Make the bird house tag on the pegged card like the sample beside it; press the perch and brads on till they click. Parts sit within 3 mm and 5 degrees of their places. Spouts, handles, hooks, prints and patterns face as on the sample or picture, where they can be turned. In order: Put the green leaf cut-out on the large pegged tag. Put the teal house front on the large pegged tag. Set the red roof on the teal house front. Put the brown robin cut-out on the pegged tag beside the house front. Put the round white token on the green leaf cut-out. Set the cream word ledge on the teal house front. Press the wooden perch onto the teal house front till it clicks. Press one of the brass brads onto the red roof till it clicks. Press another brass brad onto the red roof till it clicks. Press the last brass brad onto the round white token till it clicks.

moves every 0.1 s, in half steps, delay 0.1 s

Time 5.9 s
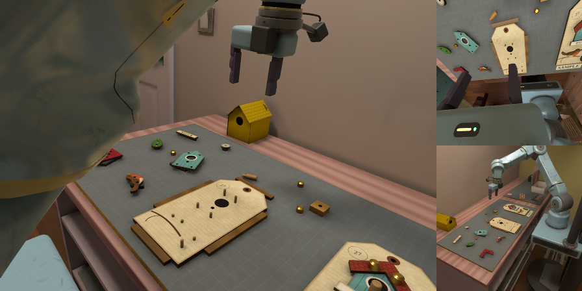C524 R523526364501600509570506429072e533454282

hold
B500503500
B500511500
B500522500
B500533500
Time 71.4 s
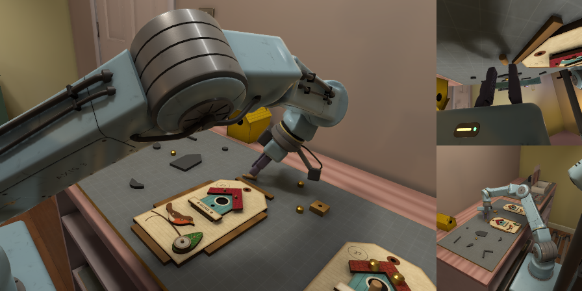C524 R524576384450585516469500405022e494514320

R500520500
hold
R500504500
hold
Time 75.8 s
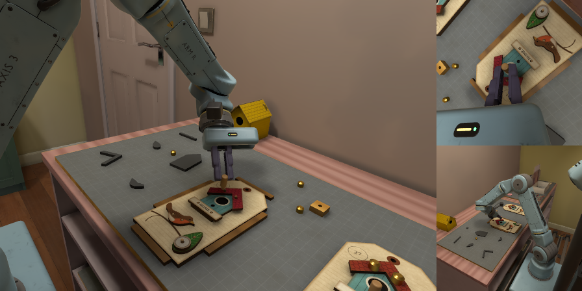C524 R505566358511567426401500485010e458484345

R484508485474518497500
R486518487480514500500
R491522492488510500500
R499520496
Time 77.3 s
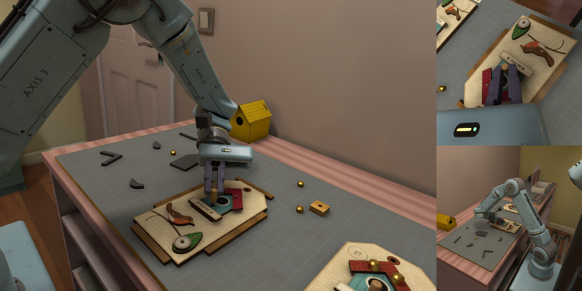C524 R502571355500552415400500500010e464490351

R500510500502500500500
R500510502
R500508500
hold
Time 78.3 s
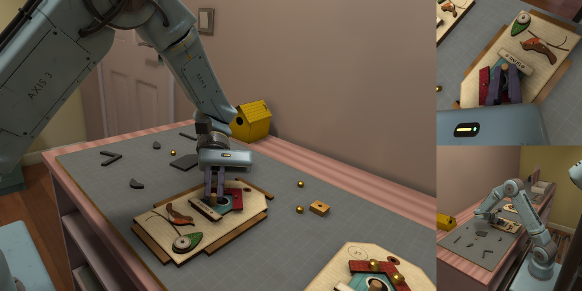C524 R502573355500552415400501500010e466491352

R500504500
R500500500502500502510
R500500498502500502508
R500500498
hold
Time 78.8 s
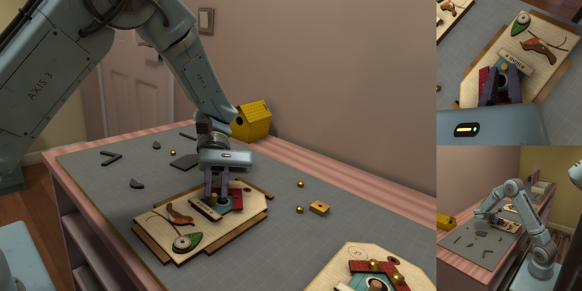C524 R502573355500553415400500500018e465491351

hold
R498500500
R496498501
R498490502
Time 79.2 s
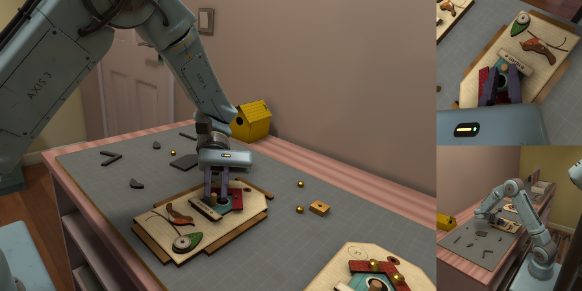C524 R501573355500553415400500500018e465491351

R500480500
R500472498506500499500
R500470500514500499482
R502482498524500500500
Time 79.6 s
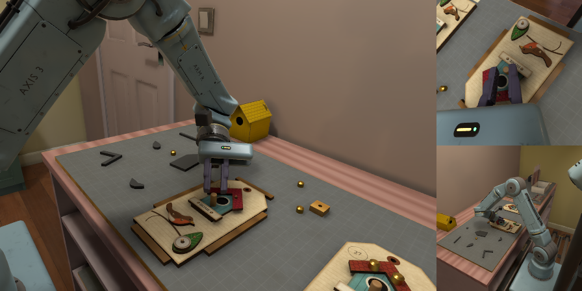C524 R501568355500557418400500500017e461487348

R502496498533500500500
R502504498535500500500
R502504500536500501500
R502504500537500499500
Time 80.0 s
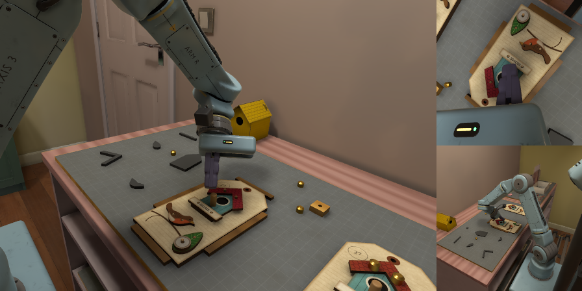C524 R502568354500578438400500500000e457482339

R502502498537500499500
R502502500536500501500e480482454
R502500500536500501500
R502500500536500501500
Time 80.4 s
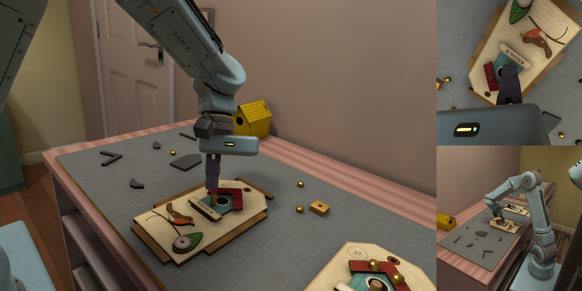C524 R502568354500591458400500499000e452477329

R502502500536500501500
R502500498536500501500
R502500500536500501500
R502502500535500500500
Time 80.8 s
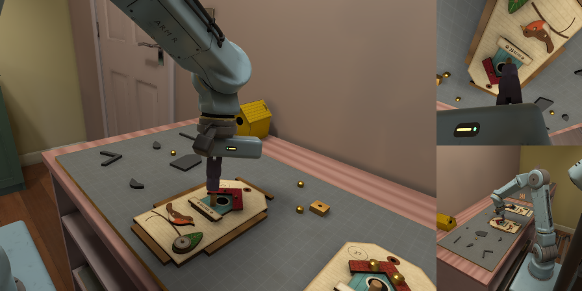C524 R503568355500599484400500499000e447475322

R502504500531500500500
R500510500520500500500
R500518500
R500520502
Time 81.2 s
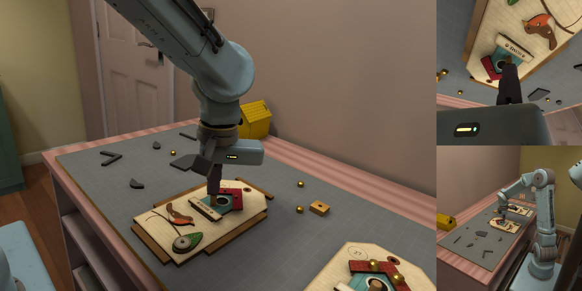C524 R503571355500600499400500499000e446474318

R500518500
R500522500
R500526500
R500528500
hold
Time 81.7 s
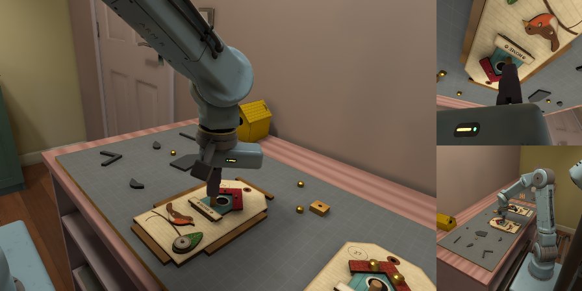C524 R503571355501600499400501499000e447474318

hold
R500520500
R500514500
R500506500
R500498500
R500486500
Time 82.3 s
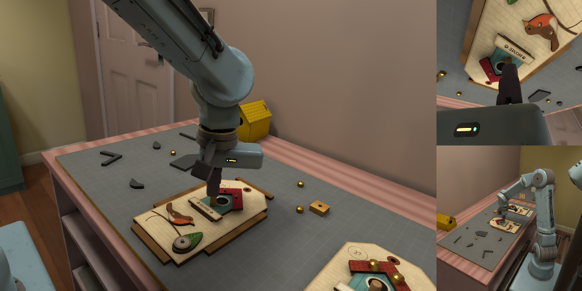C524 R503571355500600499400500499000e446474318

R499476506500504500524
R487476526504514501500
R477484549508526499500
R470490562511534498500
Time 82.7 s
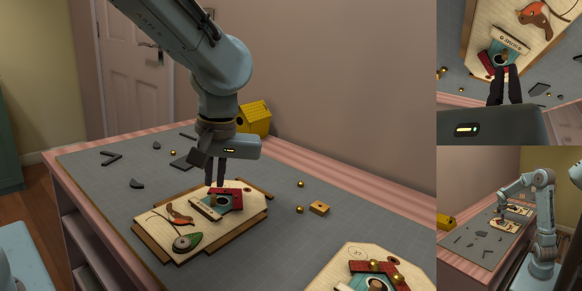C524 R500566360500600502400500509022e443473320

R470496564511536498500
R470498566511536498500
R470498566511536498500
R470498566511538496500
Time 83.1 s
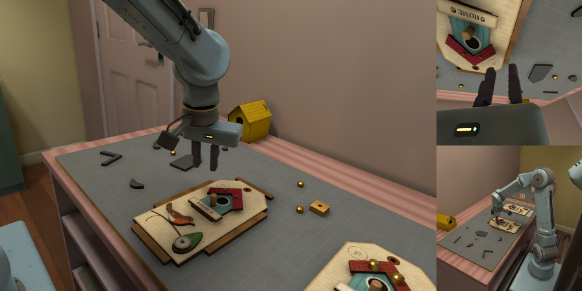C524 R494566374504599510407500536024e439472324

R467500567511538496500
R467502567509538494500
R470504566509536494500
R472504564509536494500
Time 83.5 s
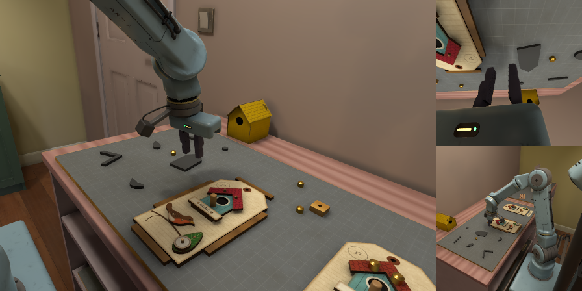C524 R487566389512598515420500560024e436471330

R472506564507538493500
R470506564508538491500
R470506562508536491500
R470508562508536491500e501508539
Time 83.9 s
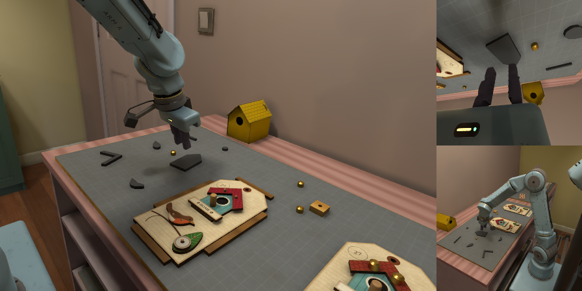C524 R479567405523596516443501582024e434472337

R473512560506536491500
R479520547503528492500
R484526532503518496500
R493528515502510498500
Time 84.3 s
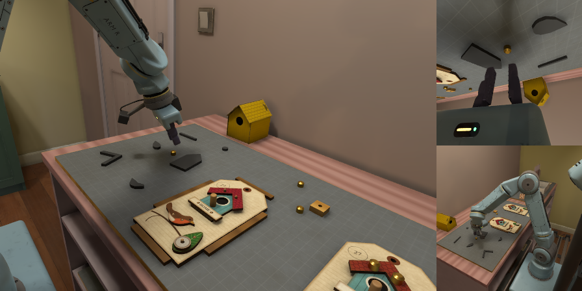C524 R475571413530594513458501591024e435474346

R497526504
R500516500
R500504500
hold
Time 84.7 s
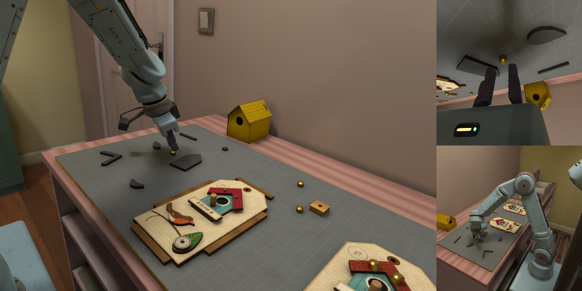C524 R475575414531594513459500591024e436475349

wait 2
R500508498
R500516498
R500520500
R500518500
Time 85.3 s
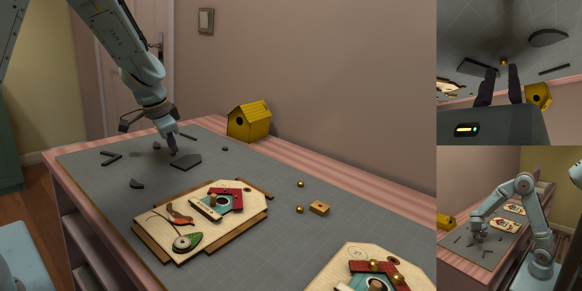C524 R475577414531594513459500591024e437476350

R500512500
hold
hold
hold
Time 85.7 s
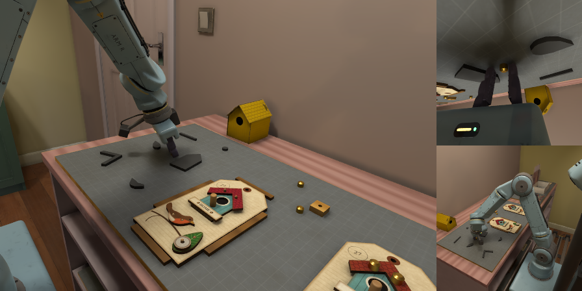C524 R475579414531594513459500591024e437476351

hold
R500500500500500500476
hold
hold
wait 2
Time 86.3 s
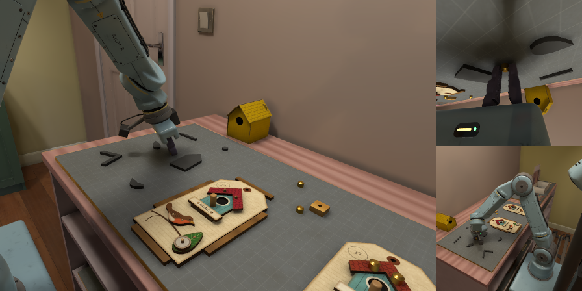C524 R475579414531594513459500591013e437476351

hold
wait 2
R500488500
R500476498
R508460489500502500500
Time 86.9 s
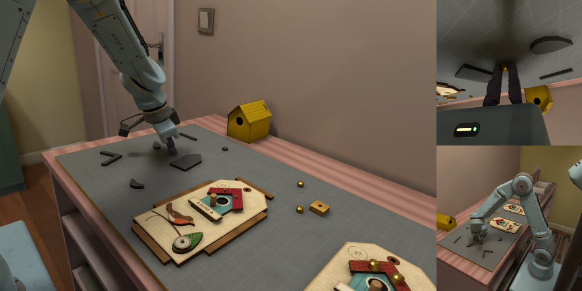C524 R475577414531594513459500591013e436475349

R518450477500506500500
R535456452500510500500
R549472430500514500500
R560484417500516500500
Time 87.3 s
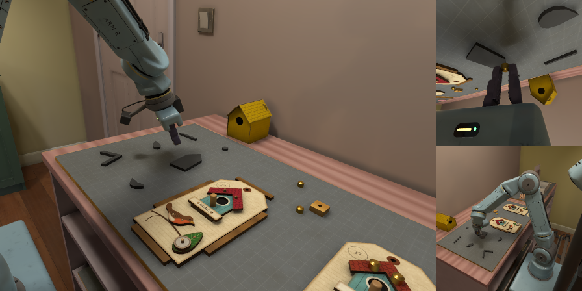C524 R481568406532594512464500593013e433472341

R560490417500518500500
R560494415500518500500
R560496415500516500500
R562500416500518500500
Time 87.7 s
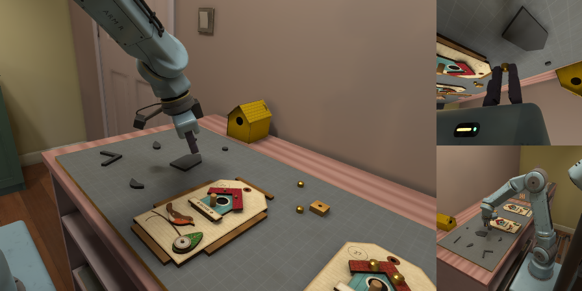C524 R496566385533594507478500598013e432471334

R559502421498518500500
R552504428498516500500
R539506442500512500500
R527514462
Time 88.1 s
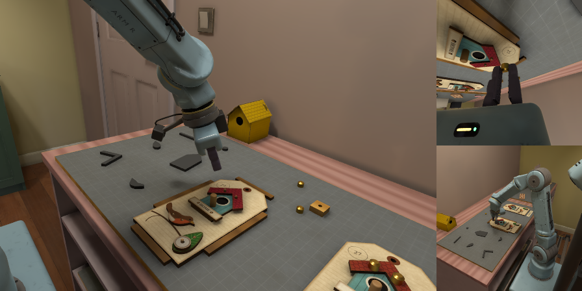C524 R506567371533594503489500599013e435471331

R514522480500504500500
R505524493
R500518500
R500512500
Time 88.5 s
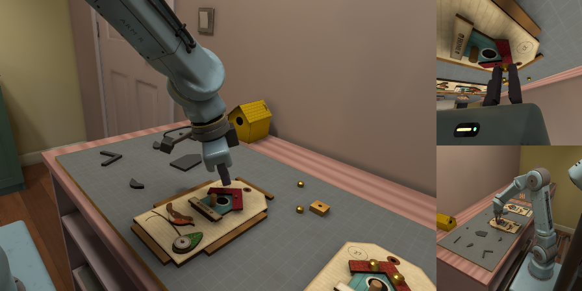C524 R509571367533594503492500600013e439472331

R500504500
hold
hold
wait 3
R500502500
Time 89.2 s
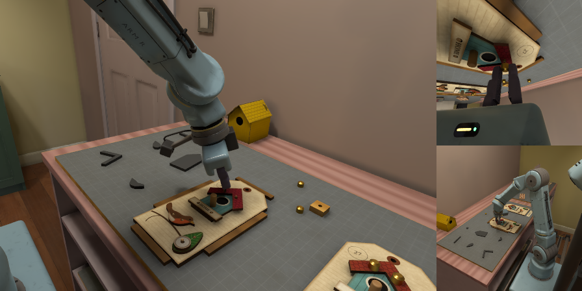C524 R509572367533594503492500600013e439472332

R500508500
R500510500
R500510500e507502495
R500508500
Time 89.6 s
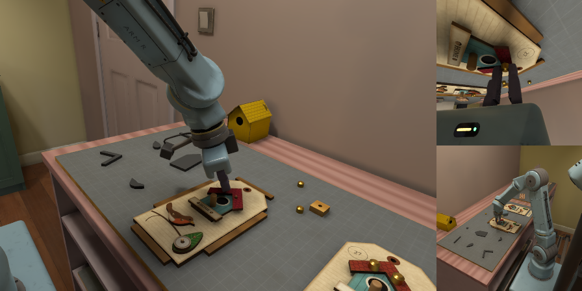C524 R509574367533594503492500600013e440473332

hold
hold
hold
R500500500500500500510
R500500500500500500507
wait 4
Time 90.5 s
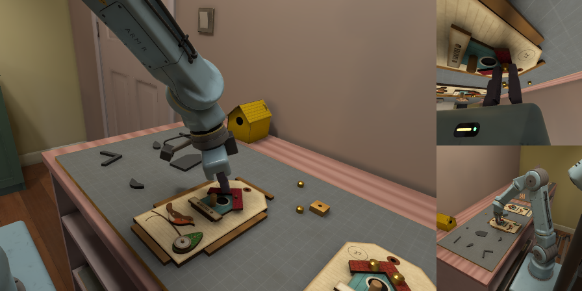C524 R509574367533594503492500600013e440473331

hold
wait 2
R500500502
R500494502
R500482502
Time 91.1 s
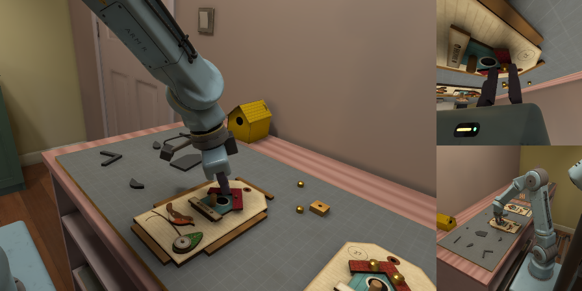C524 R509574367533594503492500600020e440473331

R500480498500500510480
R501490494498500524500
R501500494498500534500
R499502494497500538500
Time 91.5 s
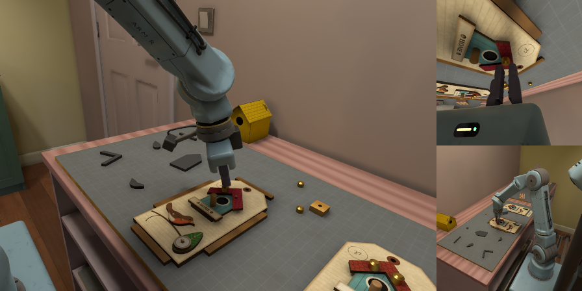C524 R509571367518598502492500600000e444474329

R499504494498500532500
R499512496498500524500
R498516498497500514500
R500518498499500506500
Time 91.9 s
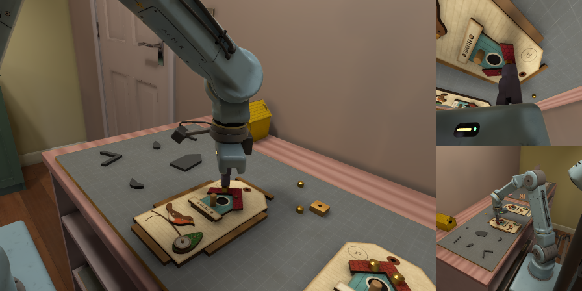C524 R508573366500600500492500600000e451477329

R500520498
R500528498
R500530498
hold
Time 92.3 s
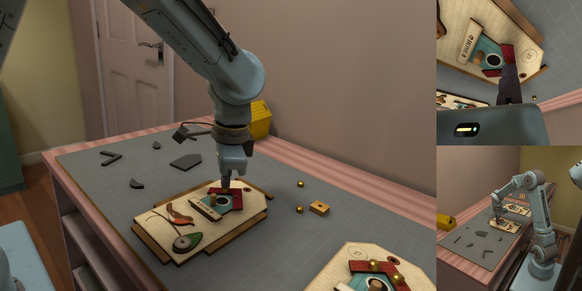C524 R509573366500600500492500600000e452477329

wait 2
R500534498
R500538498
R500540498
R500542498
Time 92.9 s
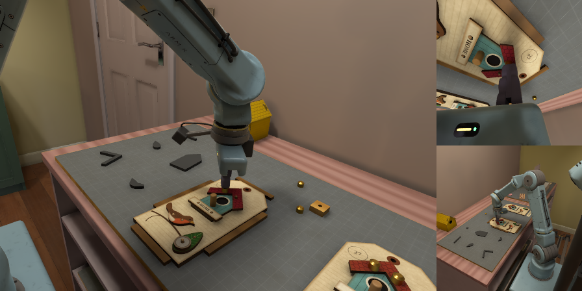C524 R508573366500600500492500600000e452477329

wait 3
R500532498
R500520498
R500510498
R500500498
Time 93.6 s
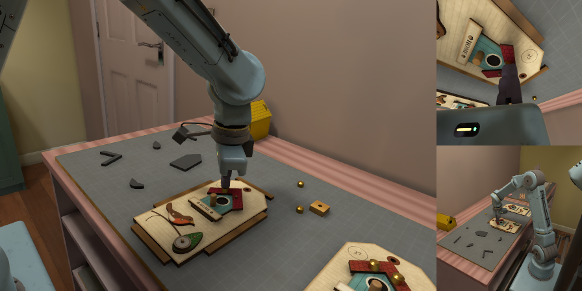C524 R508573366499600500492500600000e451477329

R500488498
R508478501500500498524
R532478514501500492500
R560486525501500484500
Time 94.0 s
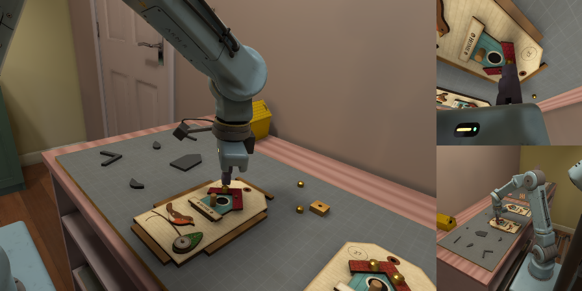C524 R510570366500600500492500600005e451477329

R583492536500502480500
R596496542500502476500
R602500545503500474500
R602504545503500474500e552536526
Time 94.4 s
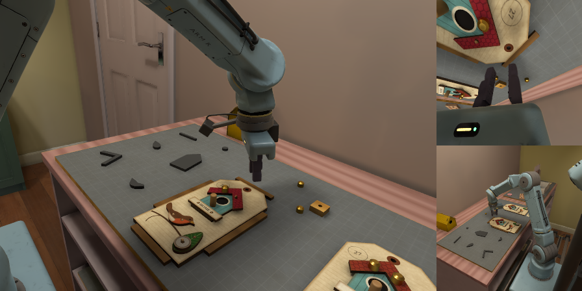C524 R528568374516599501493500600024e460483335

R596506542502502476500
R587510536502502478500
R564516528501500482500
R541524518500500488500
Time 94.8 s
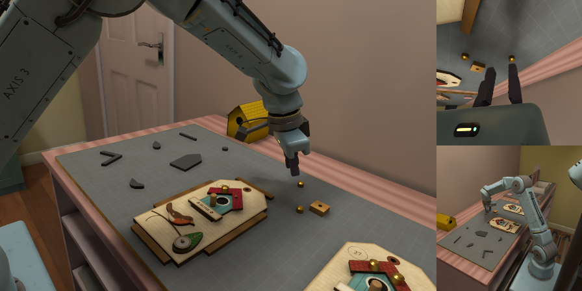C524 R548570382532595502493500600024e469490341

R519524508
R508524503
R500514502
hold
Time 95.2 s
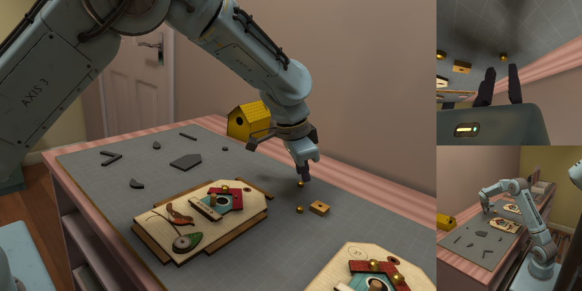C524 R552574384535594502493501600024e472493343

hold
hold
hold
R500508498502500500500
R498516498
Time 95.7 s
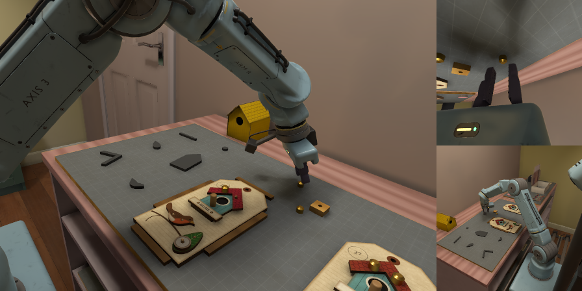C524 R552575384535594502493500600024e472493343

R498520498
R500518500
R500512500
R500504500
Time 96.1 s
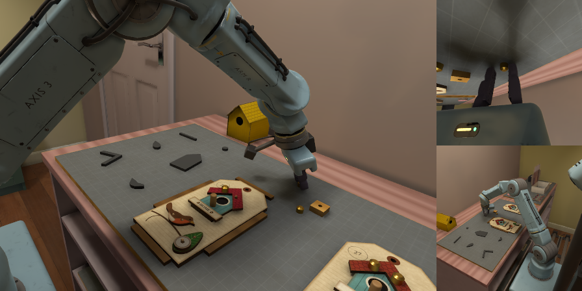C524 R552579384535594503493500600024e473494343

hold
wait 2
R500500500500500500476
hold
hold
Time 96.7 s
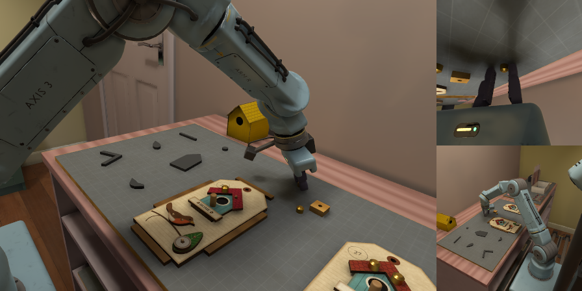C524 R552579384535594503493500600018e473494343

hold
hold
hold
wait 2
R500490500
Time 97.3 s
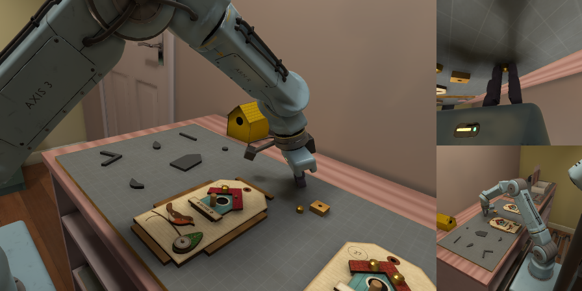C524 R552579384535594503493500600013e473494343

R498478500
R491460494
R480452488500502500500
R456458474
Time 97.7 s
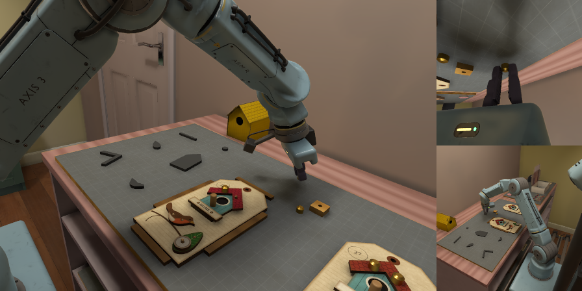C524 R550571382535594502494500600013e469490342

R432474459500502500500
R418484450500504500500
R416490450
R416496450
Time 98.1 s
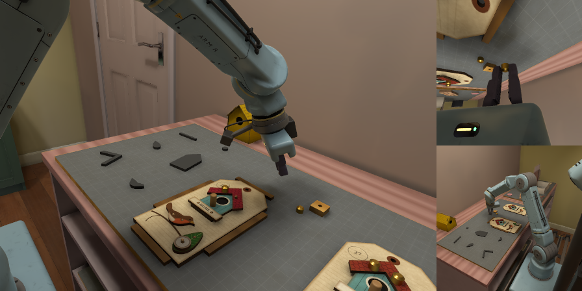C524 R533567373536593502496500600013e454479335

R417500452500502500500
R424502458500504500500
R439504464
R460512476
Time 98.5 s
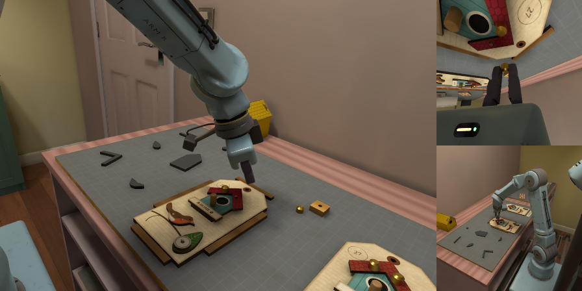C524 R517567363536593501498499600013e440473331

R478520486
R491522494
R496520497
hold
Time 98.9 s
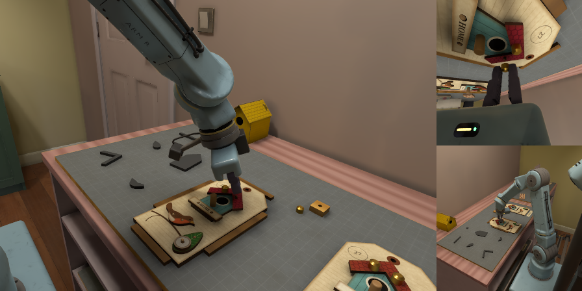C524 R514572361536593501497500600013e440473331

hold
R500500502
hold
hold
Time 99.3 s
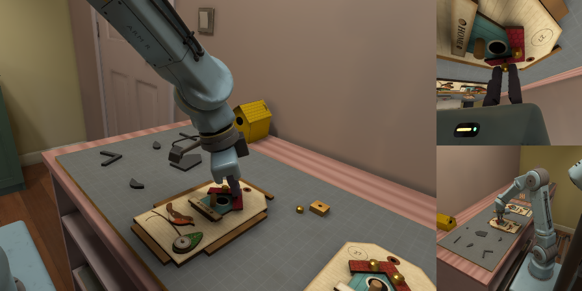C524 R514572362536593501498500600013e440473331

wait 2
R500502500
R500506500
R502510500
R500510500
R500508500
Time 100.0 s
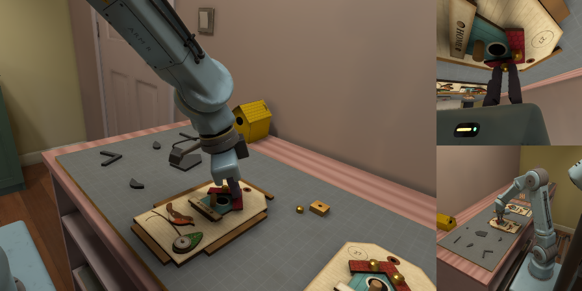C524 R514574362536593501498500600013e441473331

hold
hold
R500502500500500500510
R500502500500500500507
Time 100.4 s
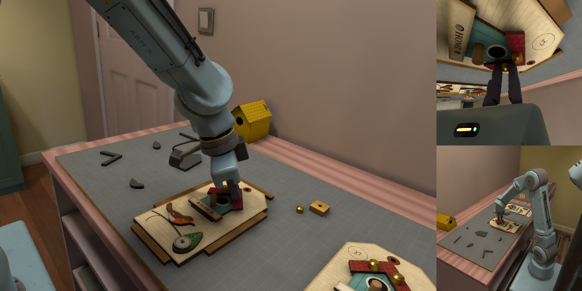C524 R514574362536593501498500600013e442473332

hold
hold
hold
R500500502
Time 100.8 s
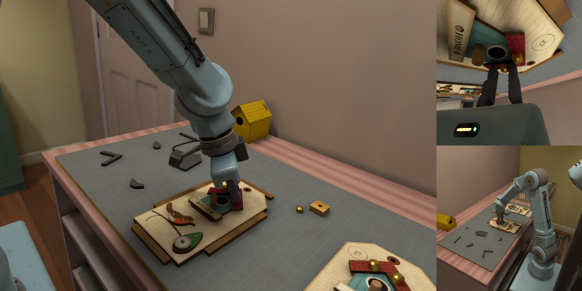C524 R514574362536593501497500600020e442473332

R499496504
R502488502
R500480500499500504480
R501484496499502516500
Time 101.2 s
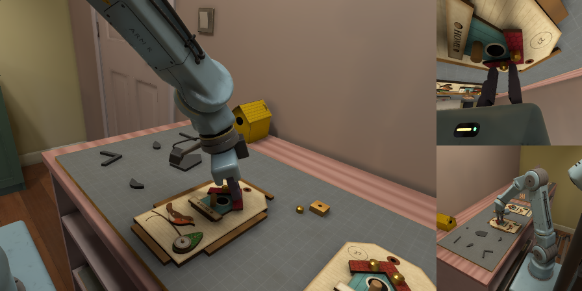C524 R514572362535594501498500600016e441473331

R501494494499502528500e532510481
R501500494500500535500
R499502494499498536500
R499506496500498533500
